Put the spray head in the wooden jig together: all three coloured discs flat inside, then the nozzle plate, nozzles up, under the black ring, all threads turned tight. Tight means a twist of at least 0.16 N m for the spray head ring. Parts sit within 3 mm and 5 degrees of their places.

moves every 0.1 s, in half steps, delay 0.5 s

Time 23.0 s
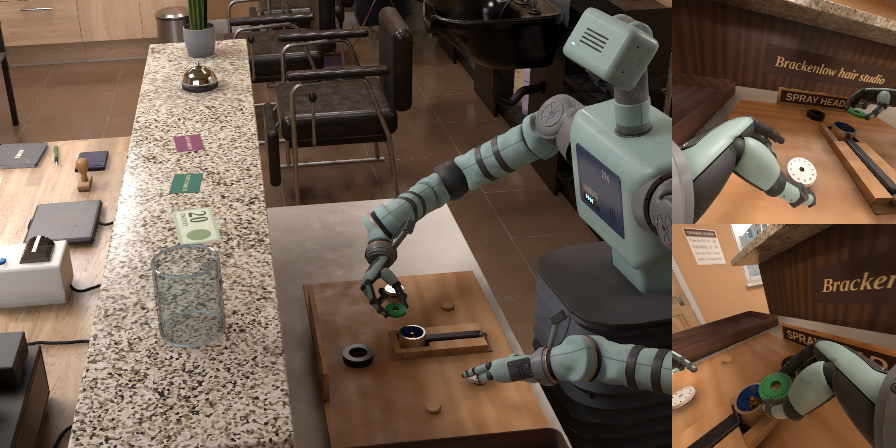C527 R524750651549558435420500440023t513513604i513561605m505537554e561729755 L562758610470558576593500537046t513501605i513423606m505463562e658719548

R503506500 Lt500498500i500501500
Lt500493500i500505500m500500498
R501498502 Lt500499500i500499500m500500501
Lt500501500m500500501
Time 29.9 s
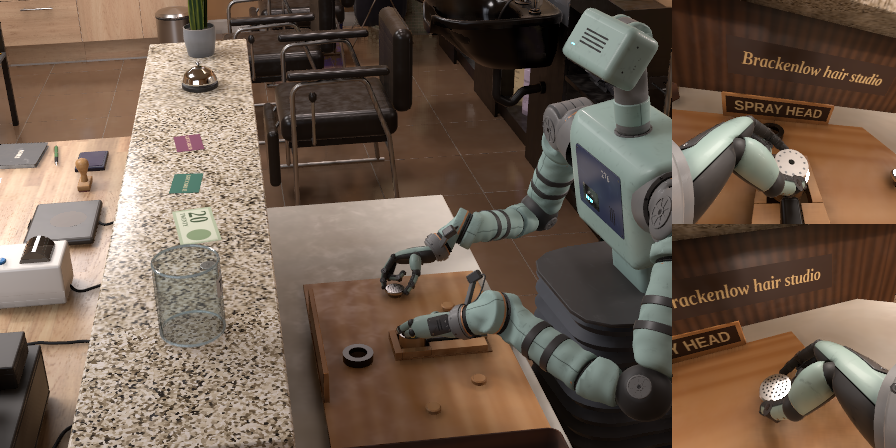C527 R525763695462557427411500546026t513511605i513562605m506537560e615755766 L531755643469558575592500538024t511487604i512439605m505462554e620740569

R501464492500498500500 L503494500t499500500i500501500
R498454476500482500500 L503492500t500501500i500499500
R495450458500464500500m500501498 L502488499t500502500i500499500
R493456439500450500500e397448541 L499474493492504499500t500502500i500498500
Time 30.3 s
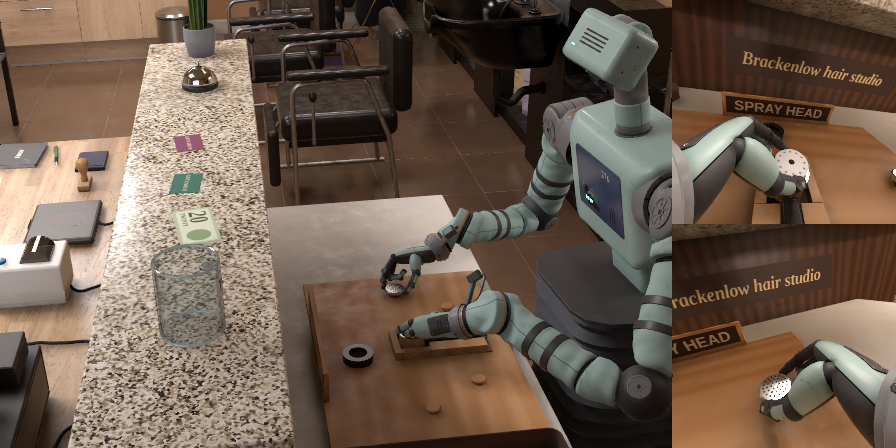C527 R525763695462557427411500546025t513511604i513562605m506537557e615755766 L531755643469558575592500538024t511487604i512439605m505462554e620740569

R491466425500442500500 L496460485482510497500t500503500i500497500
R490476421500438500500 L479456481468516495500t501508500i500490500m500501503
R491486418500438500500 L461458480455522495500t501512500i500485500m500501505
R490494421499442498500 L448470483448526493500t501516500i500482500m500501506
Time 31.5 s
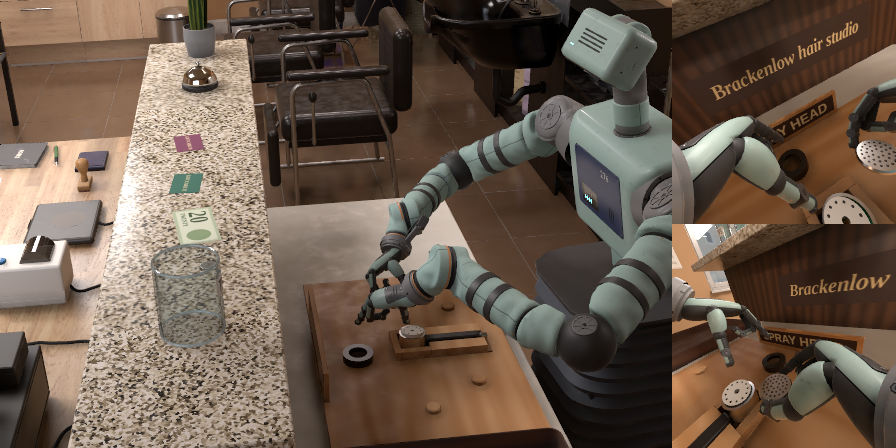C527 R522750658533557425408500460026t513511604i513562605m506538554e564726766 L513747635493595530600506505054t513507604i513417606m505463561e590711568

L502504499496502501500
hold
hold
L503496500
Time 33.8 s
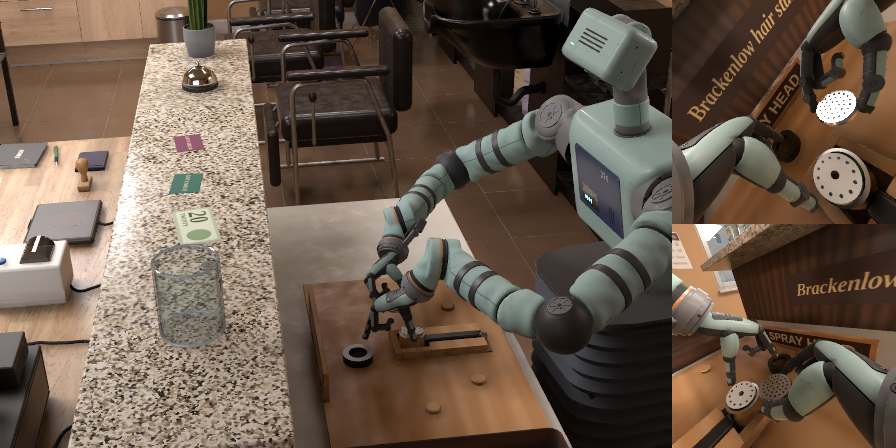C527 R522750657534557425409500459026t513511604i513562605m506538554e563726765 L520755636500600500599500488055t513507604i513415605m505463562e586708572

hold
hold
L502494496
L500492490
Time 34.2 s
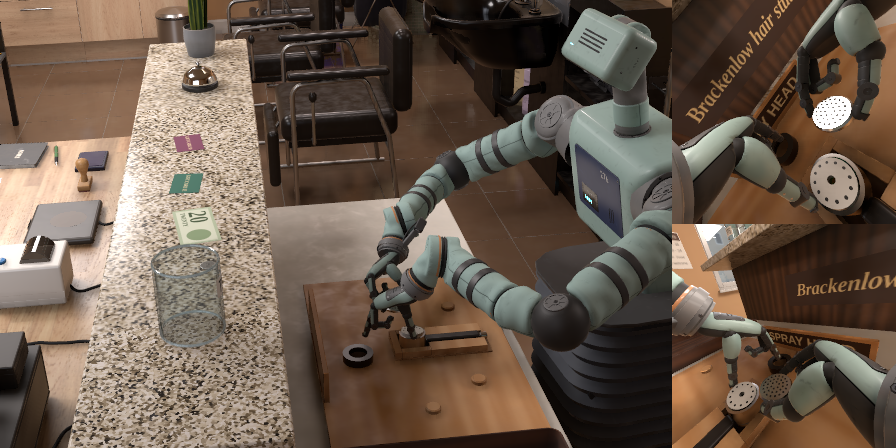C527 R522750657534557425409500459026t513511604i513562605m506538554e563726765 L520755638500600500599500488055t513507604i513415605m505463562e585708573

L486490483
L471492480
L456496486
L448502493
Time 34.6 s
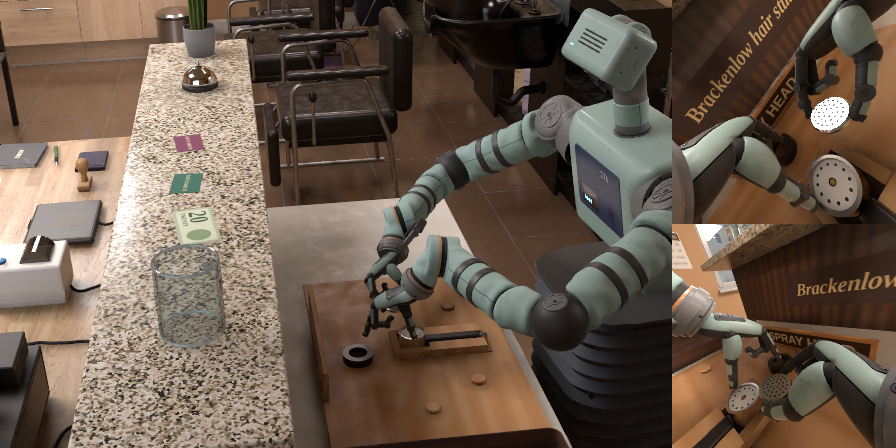C527 R522750657534557425409500459026t513511604i513562605m506538554e563726765 L520755638500600500599500488055t513507604i513415605m505463562e585708573

L455502498
L466502502
L483500501
hold
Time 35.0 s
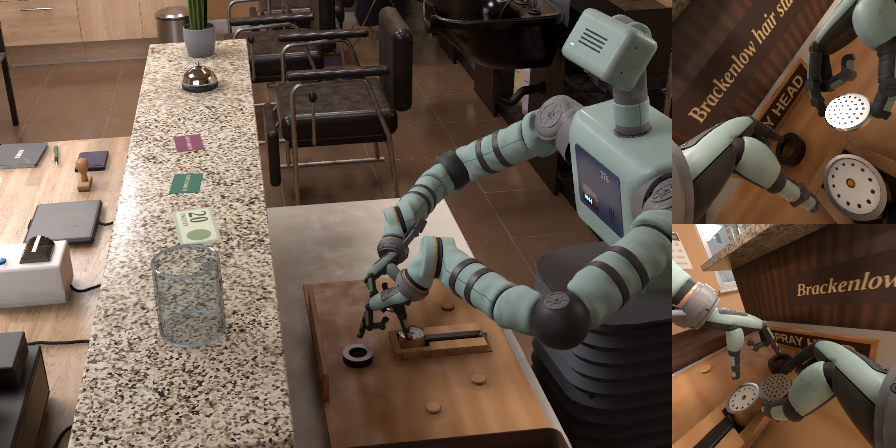C527 R522750657534557425409500459026t513511604i513562605m506538554e563726765 L515754635500600500599500488055t513507604i513415605m505463562e584707574

L503496500
hold
R505498496 L503500500t500497500i500502500
R515498480 L500518500t500496501i500503501
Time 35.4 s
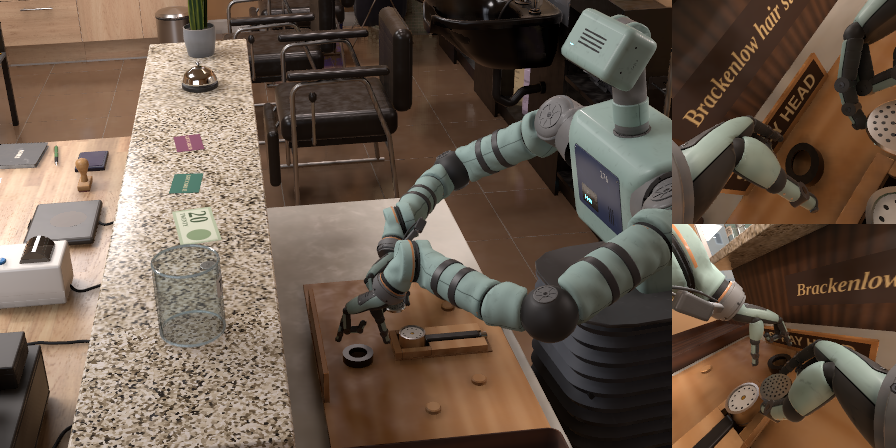C527 R522750657534557425409500459026t513511604i513562605m506538554e563726765 L505755635501600500599499488055t513507604i513415605m505463562e581707579

R526498462 L497534500t500498500i500501500
R529500454 L500534500t500498501i500503501
R528502455 L500524500t500494501i500507501m500500498
R524508463 L502512499m500500497
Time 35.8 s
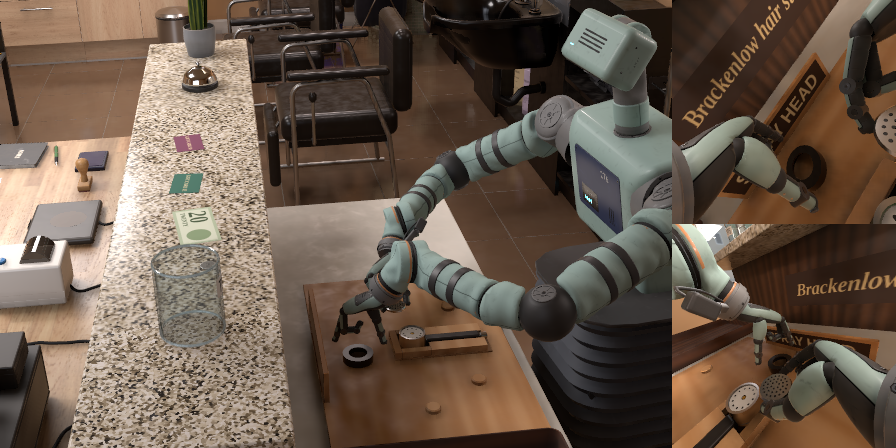C527 R522750657534557425409500459026t513511604i513562605m506538554e563726765 L505755635500600500599500488055t513507604i513415605m505463562e581707579

R517514473
R512516486 Lt500504499i500494499m500500502
R506514495
Li500495499
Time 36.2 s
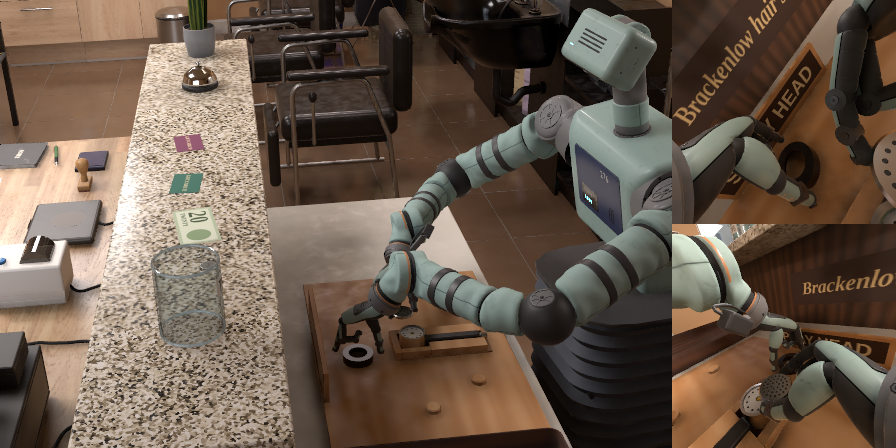C527 R527751649534557425409500459026t513511604i513562605m506538554e564732758 L504762635500600500599500488050t513503605i513419606m505463562e582711580

Lt500503499
Li500499499
Li500500499
hold
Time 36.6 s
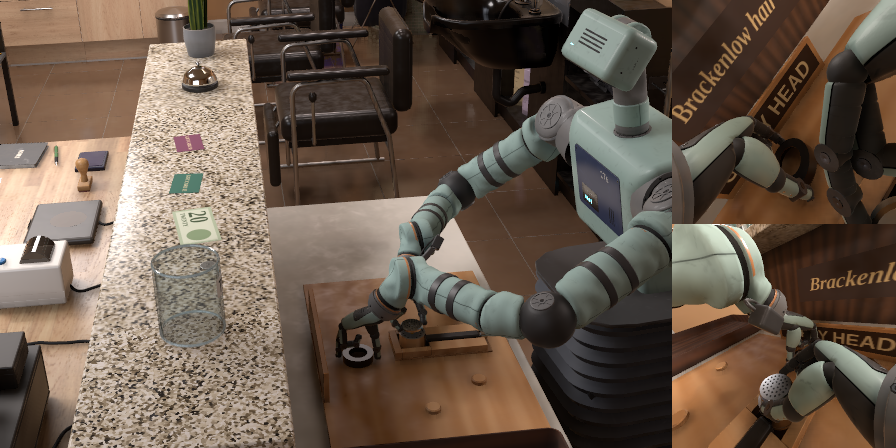C527 R530755644534557425409500459026t513511604i513562605m506538554e565735755 L504763634500600500599500488046t513500606i513420606m505463561e582712580

hold
Lt500494500i500506500
Lt500489500i500511500
Lt500488500i500513500
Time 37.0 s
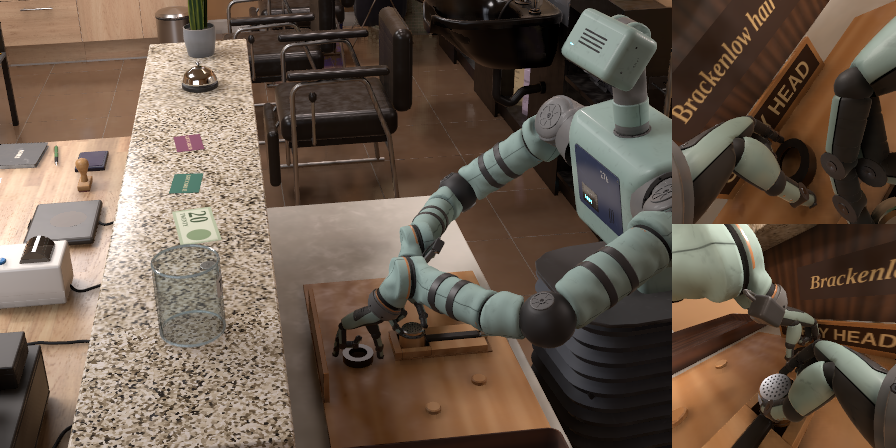C527 R530755644534557425409500459026t513511604i513562605m506538554e565735755 L504763634500600500599500488051t513504605i513418606m505463562e582712580

Lt500489500i500506500
Lt500501500
Lt500497500i500506500m500500499
Lt500495500i500509500m500500497
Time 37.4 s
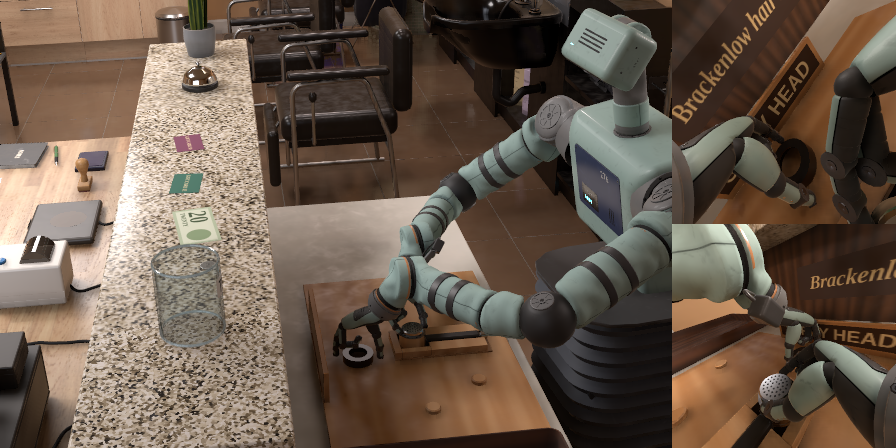C527 R530755644534557425409500459026t513511604i513562605m506538554e565735755 L504763634500600500599500488044t513499605i513423605m505463562e582712580

hold
Lt500492500m500500497
Lm500500497
hold
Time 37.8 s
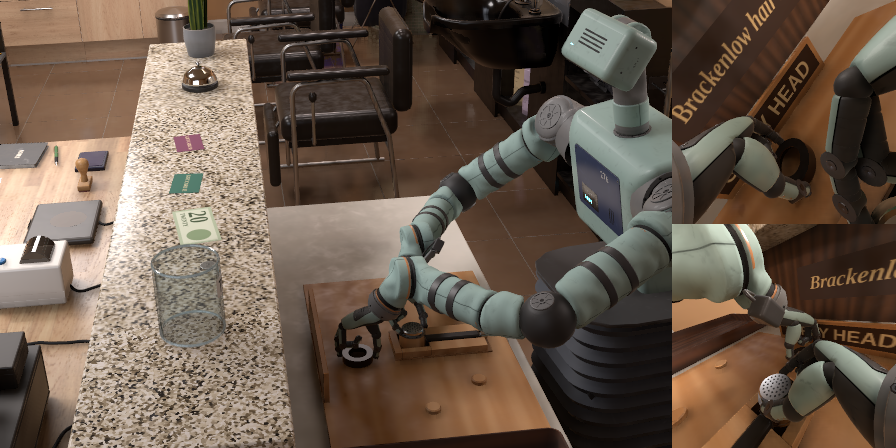C527 R530755644534557425409500459026t513511604i513562605m506538554e565735755 L504763634500600500599500488038t513496605i513428605m505463562e582712580

Lm500500497
hold
Rt500503500i501496500
Rt500499500i500499500 Lm500499498
R503494500i500501500
R503490500t500498500i500502500
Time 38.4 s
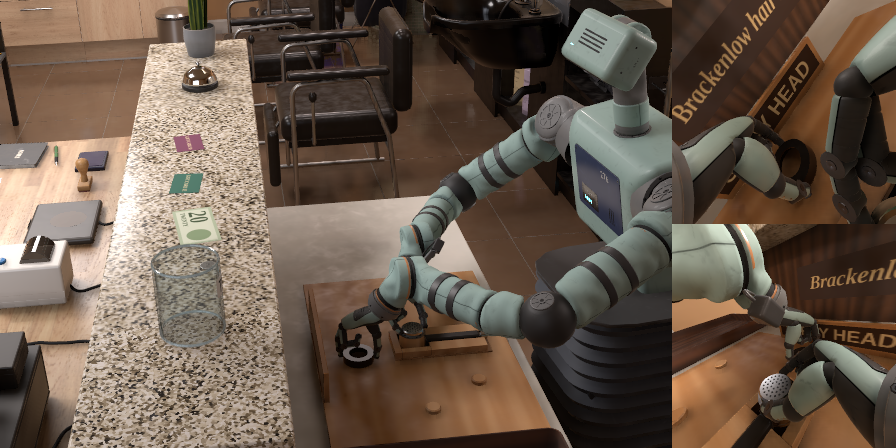C527 R530755644534557425409500459026t513511604i513562605m506538554e565735755 L504763634500600500599500488037t513495605i512429605m505463556e582712580

R501482507t500498500i500503500
R498468520t500497500i500503500
R500456538500504500500t500493500i500510500m500499503
R502446560500508500500t500488500i500515500m500499506
R504446579500512500500i500514500m500499506
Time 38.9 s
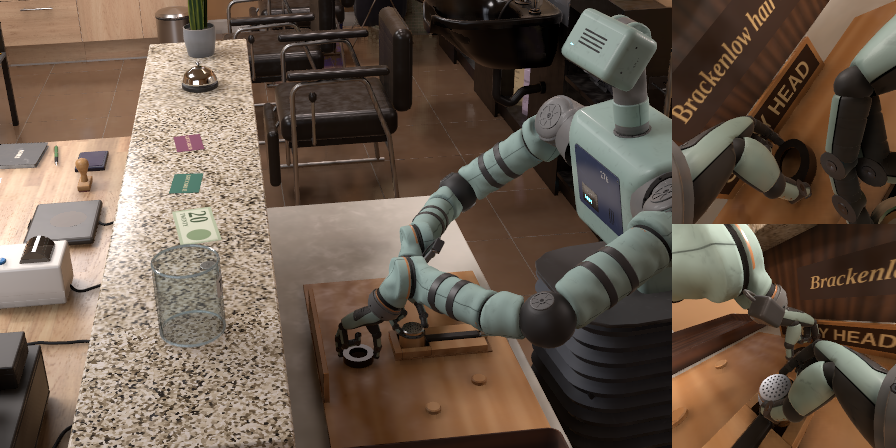C527 R530755644534557425409500459028t513510604i513563605m506538554e565735755 L504763634500600500599500488037t513495605i512429605m505462554e582712580

R506452587500512500500t500494500m500500505
R509458592500512500500m500500503
R512462595500512500500m500500502
R515468596500512500500
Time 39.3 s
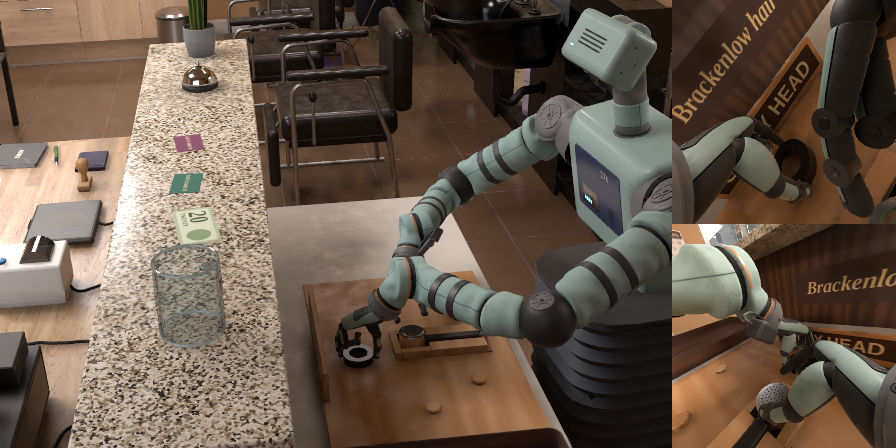C527 R529748651532557425408500461036t512505604i513570606m506537555e566731763 L504763634500600500599500488037t513495605i512429605m505462554e582712580

R516474597499514498500
R516484594499512498500
R517494589500510500500
R517506566500508500500
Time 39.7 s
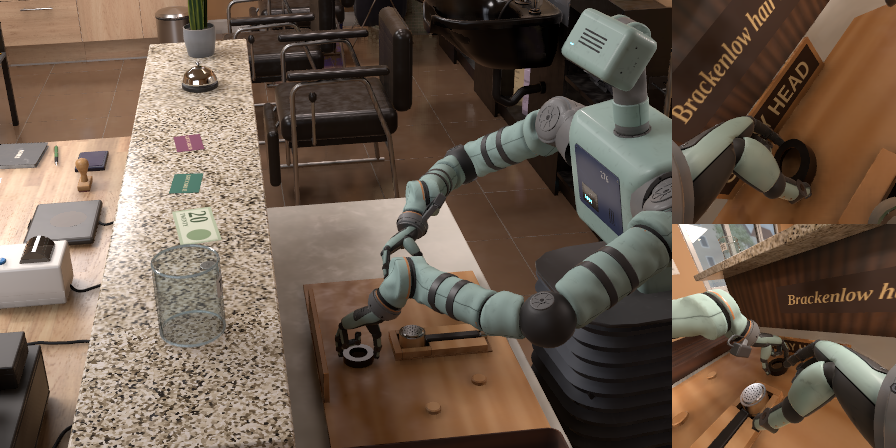C527 R530738670524557422405500470049t512497604i513581606m506536561e573722781 L504763635500600500599500488037t513495605i512429605m505462554e582712580

R513522536500506500500
R507522512m500500501
R504510502
hold
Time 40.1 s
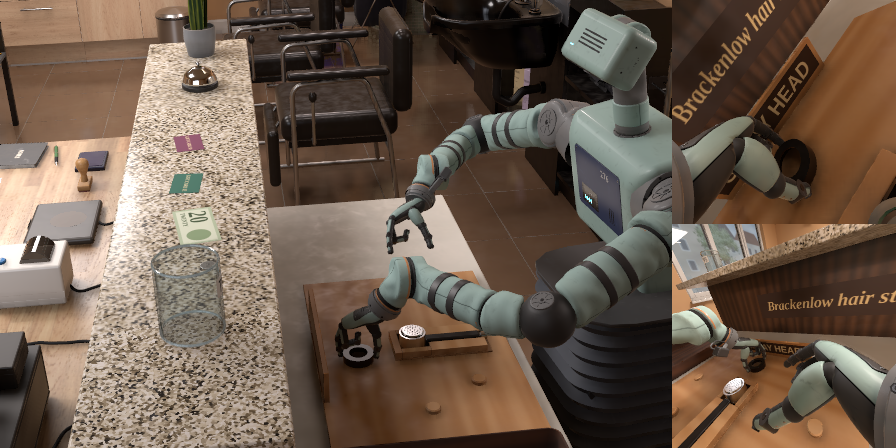C527 R533734691517557420402500479049t512497604i513581606m506536562e587709797 L504763635500600500599500488037t513495605i512429605m505462554e582712580

L503496500
hold
L503486500
L504470499500498500500
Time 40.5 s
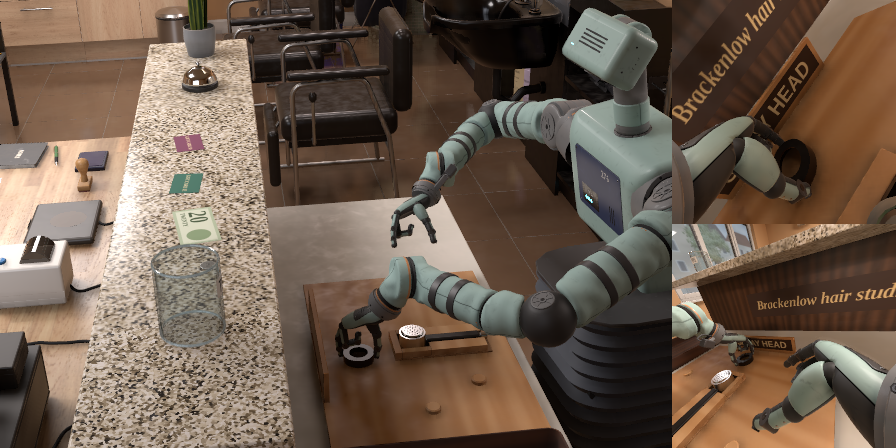C527 R535738699514557419401500483049t512497604i513581606m506536562e592708800 L504763635500600500599500488037t513495605i512429605m505462554e582712580

L511450501500488500500
L525432506500476500500
L543432512500468500500
L563448521500464500500e493476498
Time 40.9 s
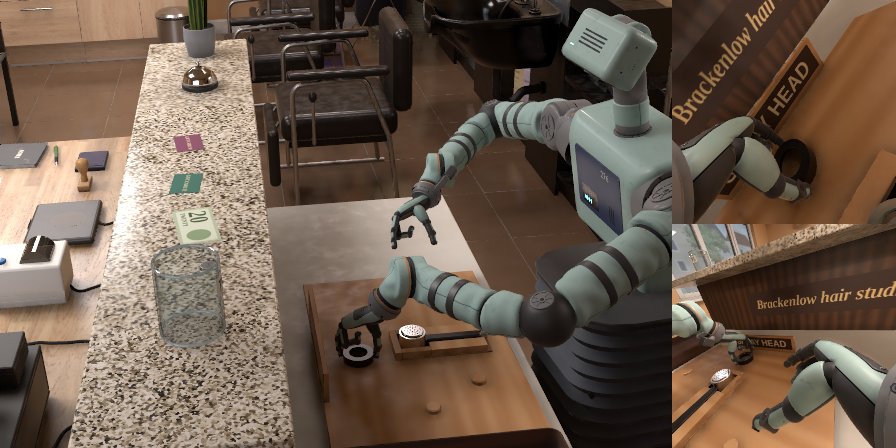C527 R535738699514557419401500483049t512497604i513581606m506536563e592708800 L504762635500600500599500488037t513495605i512429605m505462554e582711580

L567470520500468500500e494484502
L556492516499476498500
L537502511499486498500
L518502503
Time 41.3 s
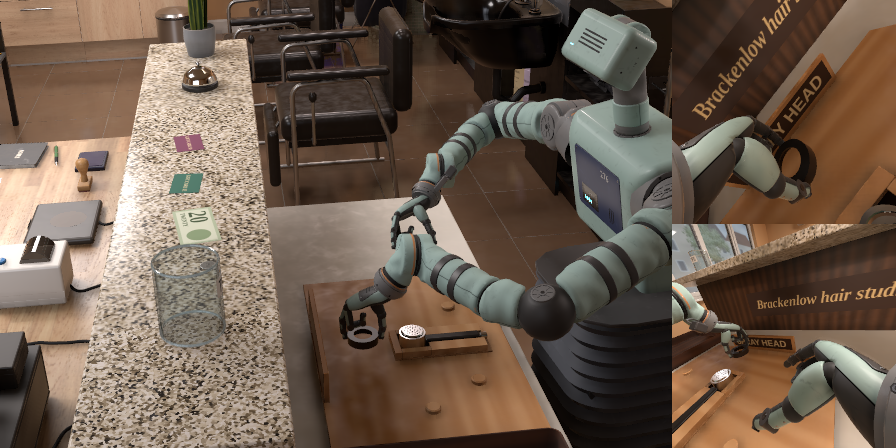C527 R535738699514557419401500483049t512497604i513581606m506536563e592708800 L509750636500600500600500504037t513495605i512429605m505462554e581706579

hold
hold
hold
L526502507
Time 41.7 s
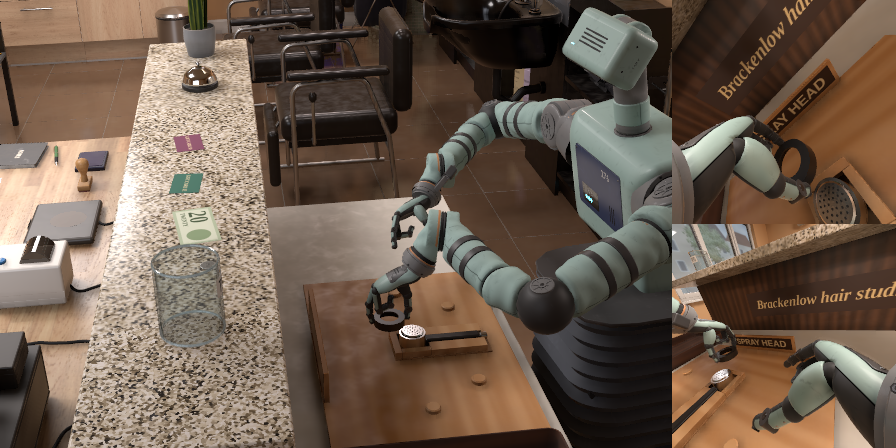C527 R535738699514557419401500483049t512497604i513581606m505536563e592708800 L521747640499600500597501522037t513495605i512429605m505462554e580705579

L548508515
L547518514
L533526509
L518526503
L508522501
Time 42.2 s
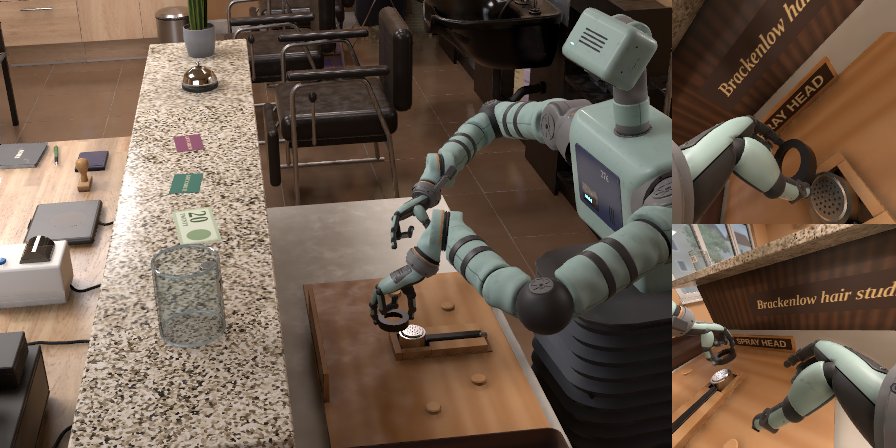C527 R535738699514557419401500483049t512497604i513581606m506536563e592708800 L522747641500600500597500523037t513495605i512429605m505462554e580705579

hold
L503500500
hold
hold
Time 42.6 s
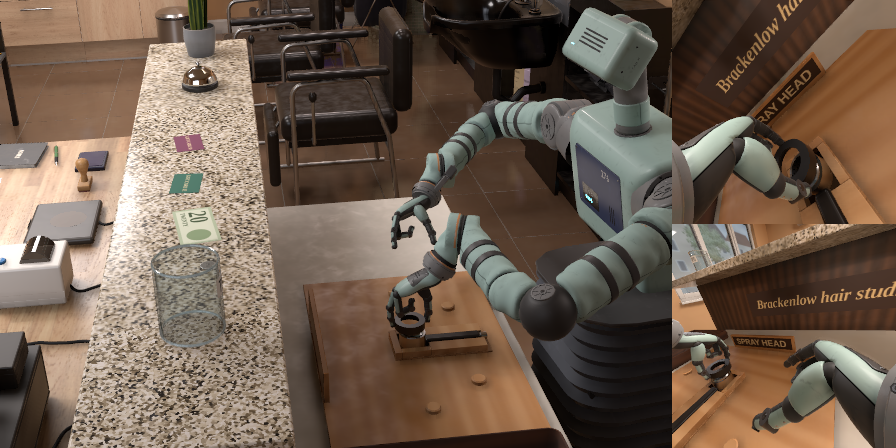C527 R535738699514557419401500483049t512497604i513581606m505536563e592708800 L530752643500600500597500523037t513495605i512429605m505462554e582709579

L502496499500526500500t500488500i501512500
L502498499502556499500t500483499i502518498
L503498498502578499500m500500499
L503498498500594500500t500482499
L502498499500600500500
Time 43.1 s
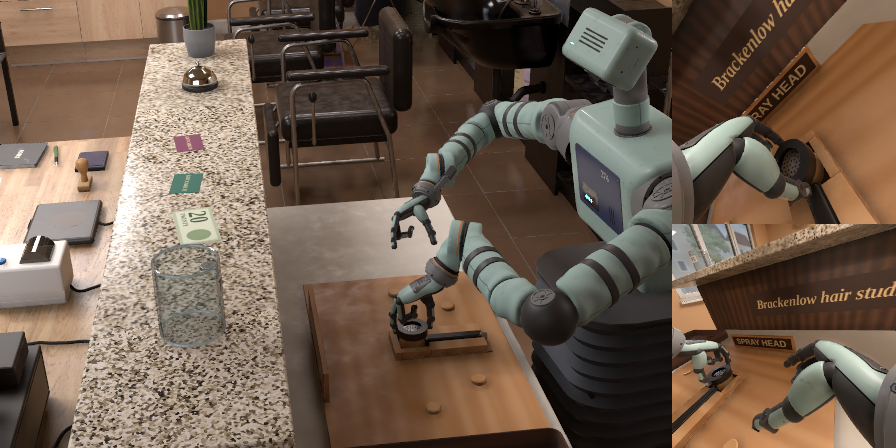C527 R535738699514557419401500483049t512497604i513581606m505536563e592708800 L531755644500600500597500523037t512495605i512429605m505462554e582710579

L503498500502600499500m500500499
L502498499503600500500
L502498499503600500500
L502498499502600499500
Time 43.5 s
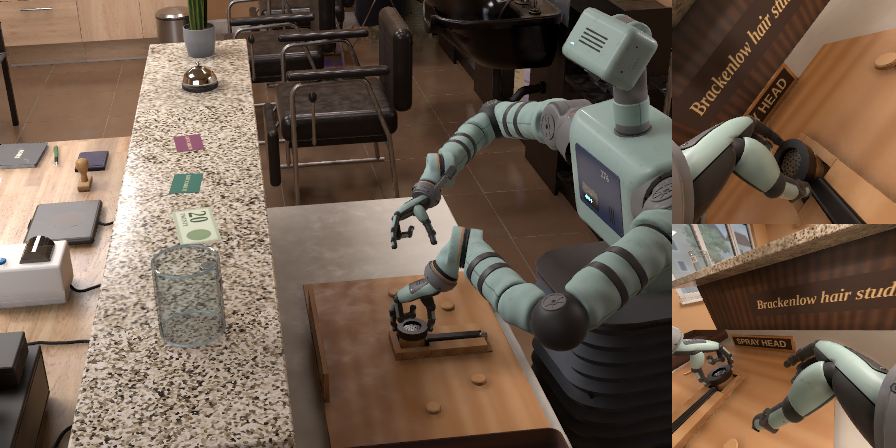C527 R535738699514557419401500483049t512497604i513581606m505536563e592708800 L531755644501600500597499477036t513494605i513429605m505462554e587708570

L502498499502600499500
L502498499502600499500
L503498500500600500500
L503498500500600500500
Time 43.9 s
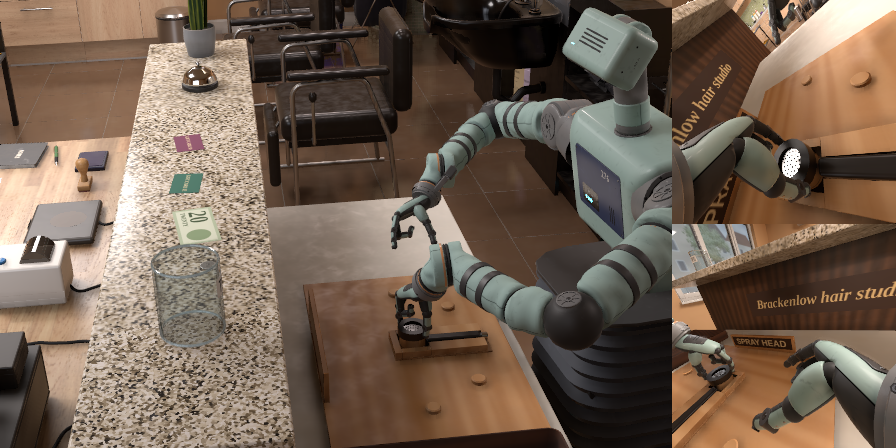C527 R535738699514557419401500483049t512497604i513581606m505536563e592708800 L531755644500600499555499416036t513494605i513429605m505462553e588704568

L503498500500598500500
L504496499500586500500
L504496499500568500500
L503498500500540500500
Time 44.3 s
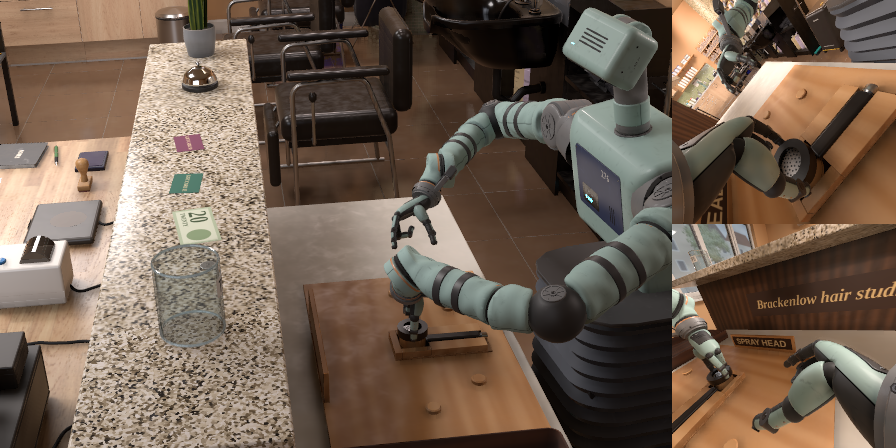C527 R535738699514557419401500483049t512497604i513581606m505536563e592708800 L531755644500600500482500402036t513494605i513429605m505462553e580705580

hold
hold
hold
Lt500487499i501513499
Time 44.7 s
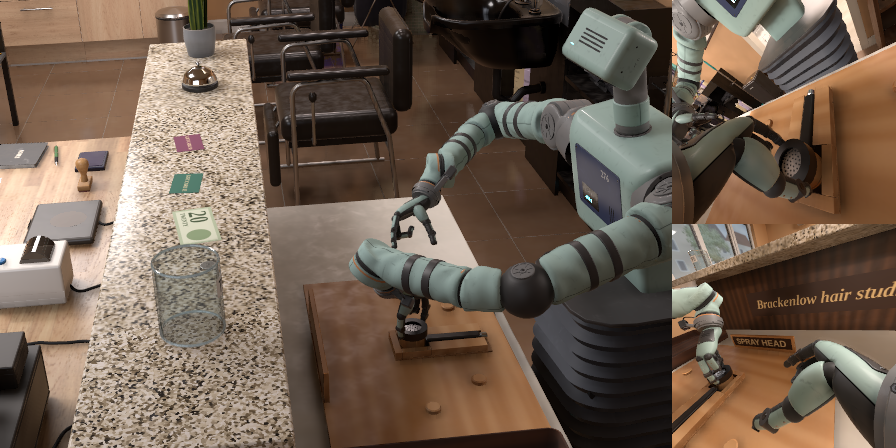C527 R535738699514557419401500483049t512497604i513581606m505536563e592708800 L531755644500600500424500435036t513494605i513430605m505462553e573703595

L504498499500498500500t500496500i500504500
L503498498500496500500t500501500i500499500
L502498499500490500500t500501500i500498500
L502498499500470500500t500501500i500498500
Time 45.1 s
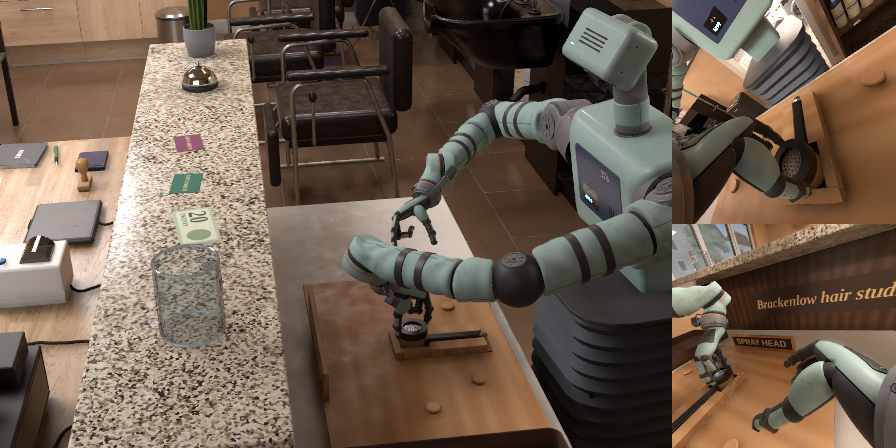C527 R535738699514557419401500483049t512497604i513581606m505536563e592708800 L531755644500600500417500444036t513494605i513430605m505462553e572703597

L503496498500448500500t500502500i500498500
L503496498500426500500t500505500i500493500m500500501
L503498498500412500500t500508500i499491500m500501505e537510427
L502498496500406500500t500506500m500502506
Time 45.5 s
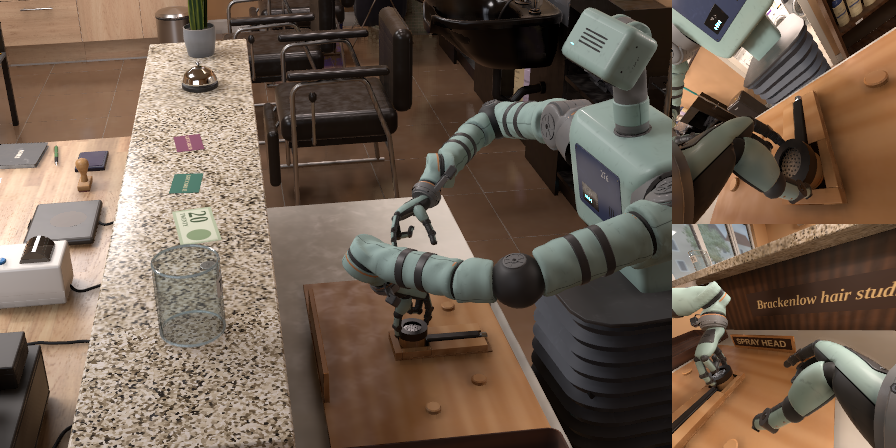C527 R535738699514557419401500483049t512497604i513581606m505536563e592708800 L531755644500600500420500441039t513496605i513428605m505462553e572703596

L502498496501406502500t500502500i500497500m500501506
L502498499501406502500t500499500m500500505
L502496499501404502500
L503496500503406500500m500500503
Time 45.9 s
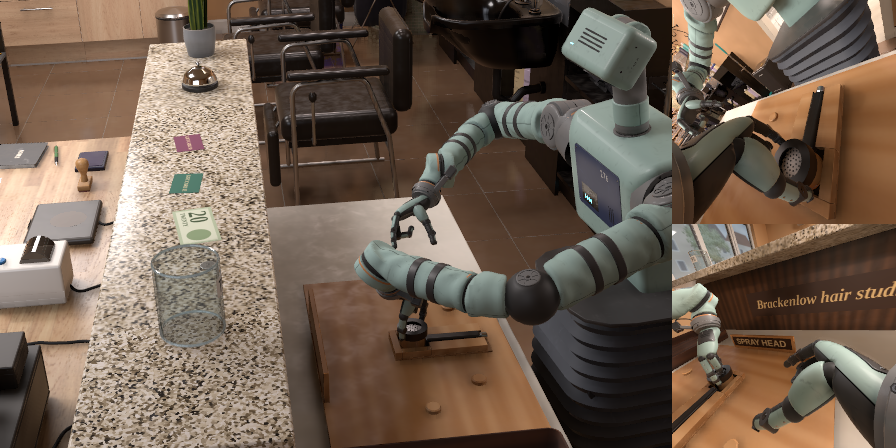C527 R535738699514557419401500483049t512497604i513581606m505536563e592708800 L531755644500600499460499408047t513501605i513421605m505463554e578705583

L503496500503408500500
L502498499500406500500
L502498499500404500500
L502496499501404502500
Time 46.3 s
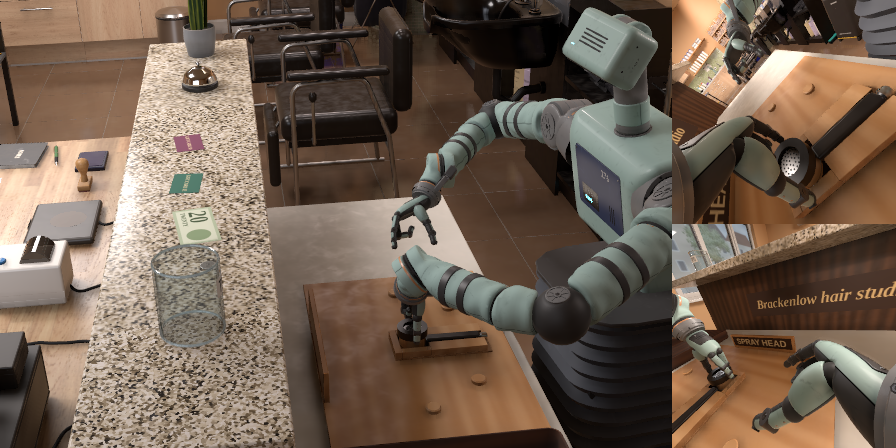C527 R535738699514557419401500483049t512497604i513581606m505536563e592708800 L531755644500600499532499405050t513503605i513418605m505464561e587703569

L500496500500404503500
L499498498498404501500
L500498497497406500500
L502496499497418500500
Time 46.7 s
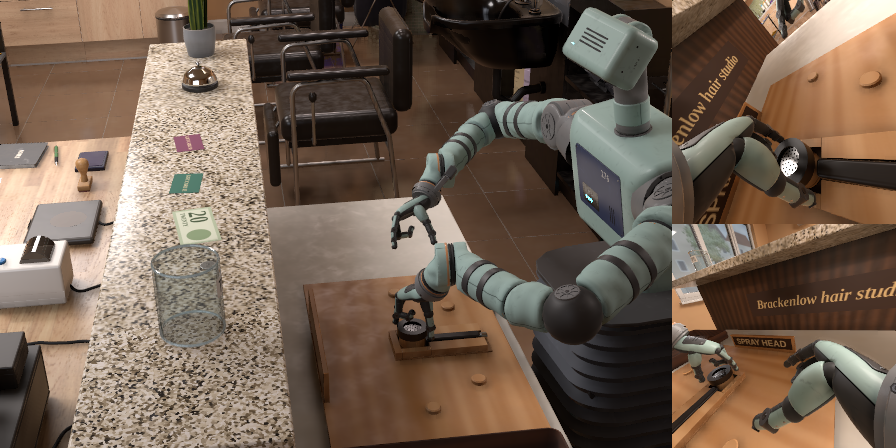C527 R535738699514557419401500483049t512497604i513581606m505536563e592708800 L531755644501600500586499449050t513503605i513418605m505464562e588702568

L502496499498436501500
L502498499498464501500
hold
L503496498
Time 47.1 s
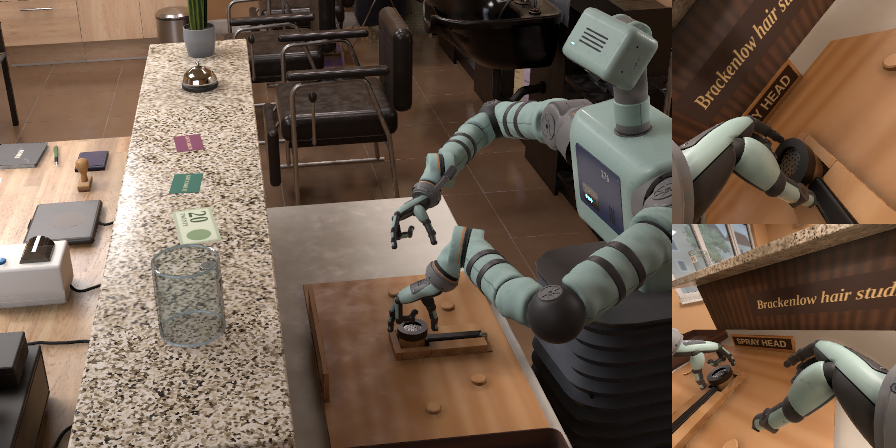C527 R535738699514557419401500483049t512497604i513581606m505536563e592708800 L531755644501600501598499518050t513503605i513418605m505464562e582706578

hold
hold
hold
L503498500t500496500i500505500
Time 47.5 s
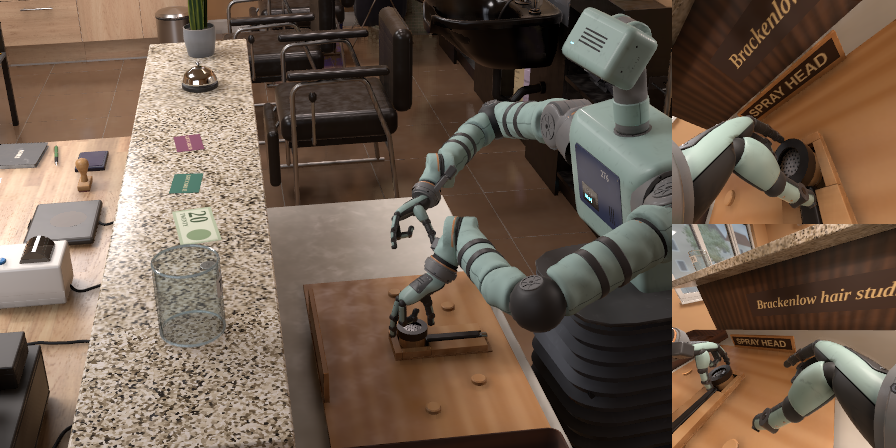C527 R535738699514557419401500483049t512497604i513581606m506536563e592708800 L531755644500600500588500547050t513503605i513418605m505464562e578707584

L503498500
Li500505500
Lt500497500i500504500
Lt500497500i500505500
Lt500497500
Lt500497500i499500500
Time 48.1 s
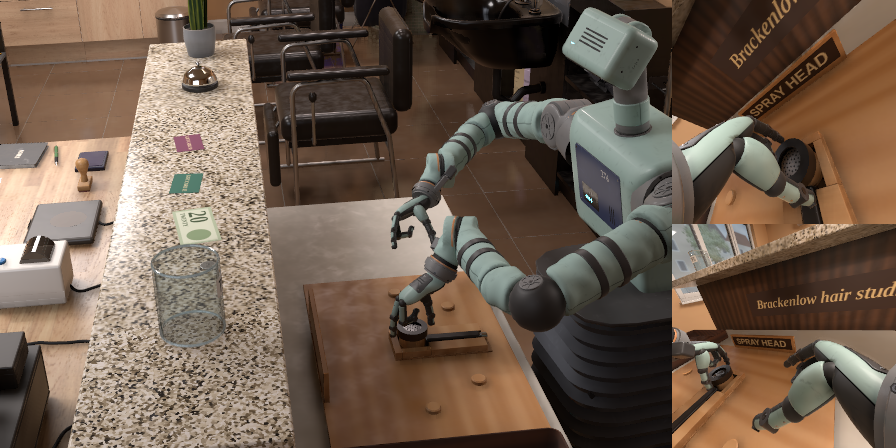C527 R535738699514557419401500483049t512497604i513581606m505536563e592708800 L531755644500600500588500547047t513501605i513421606m505464562e578707584

Lt500497500
Lt500497500i500499500
L502496499500504500500t500497500
L502496499500524500500t500502500
L502498499500550500500t500496500i500506500m500500499
L503498498502572499500t500489500i501513500m500500497
L503498498502586499500t500483499i501517499
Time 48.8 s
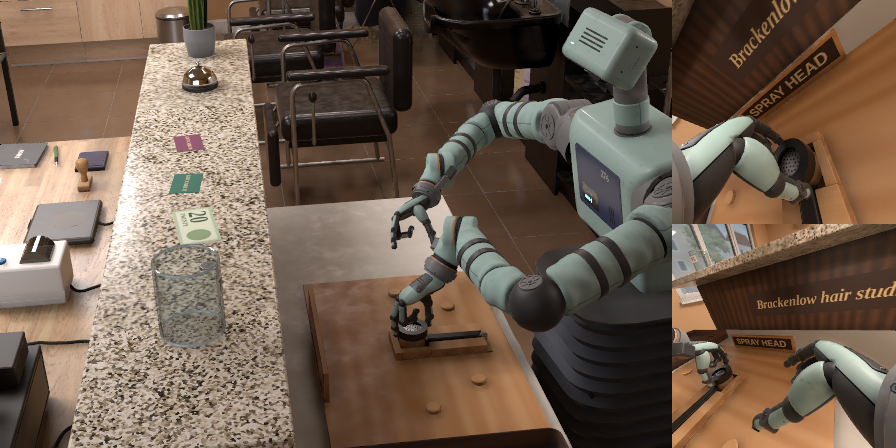C527 R535738699514557419401500483049t512497604i513581606m505536563e592708800 L531755644500600500588500547038t513495605i512425605m505464562e578707584

L503496498500592500500m500500497
L502498499501594502500t500484498i501517498m500500497
L502498499503594500500
L503496498502594499500m500500497
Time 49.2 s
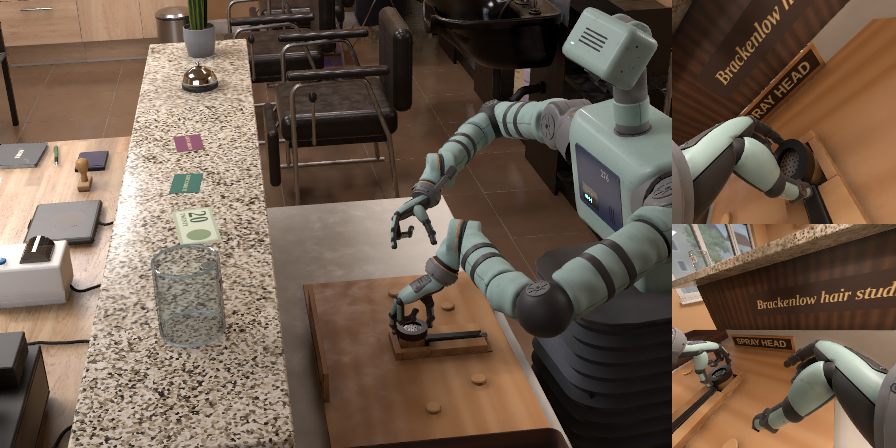C527 R535738699514557419401500483049t512497604i513581606m505536563e592708800 L531755644501600500599499514036t513494605i513427605m505464561e582707577

L502496499500594500500i502516499
L500496497501594502500
L500496497503592500500m500500498
L502496499502594499500
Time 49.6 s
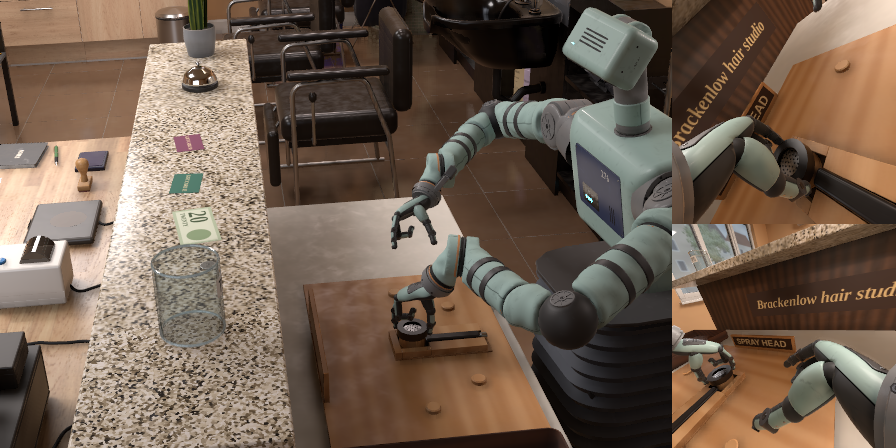C527 R535738699514557419401500483049t512497604i513581606m505536563e592708800 L531755644501600499584499446035t513493605i512428605m505464558e588704568

L503496500502594499500
L504496502502592499500t499484499m500499498
L504496502500580500500
L503496500500564500500
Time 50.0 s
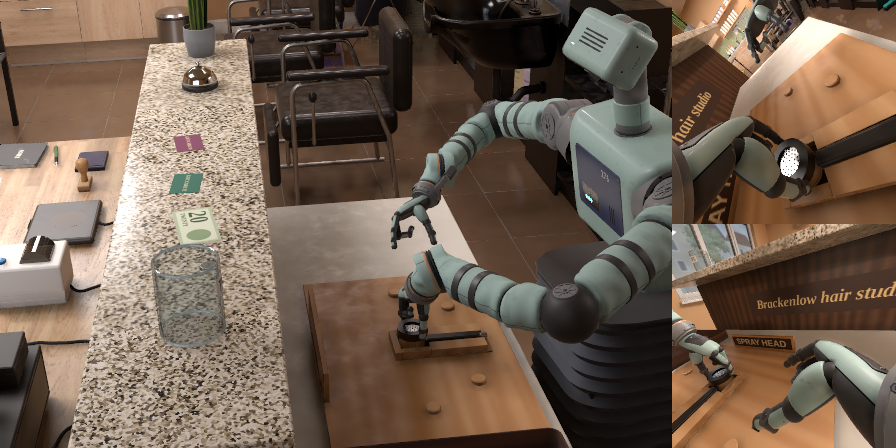C527 R535738699514557419401500483049t512497604i513581606m505536563e592708800 L531755644500600499529499404035t514493604i513428605m505464556e586702569

L503496500499536498500
L503496500499512498500
hold
hold
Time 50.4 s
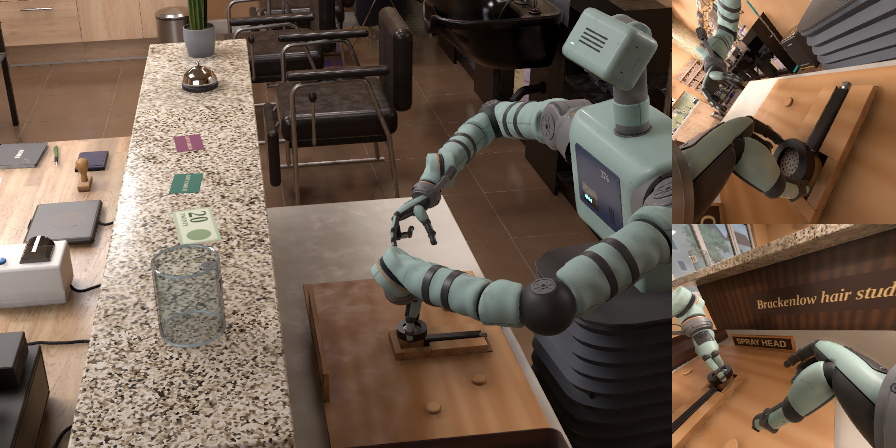C527 R535738699514557419401500483049t512497604i513581606m505536563e592708800 L531755644500600500464500407035t513493605i513428605m505463553e579704581

Lt500491500i500508500
L503496500498498501500t501500500i500501500
L503496500500494500500t500501500i500499500
L502496499500490500500t500501500i500498500
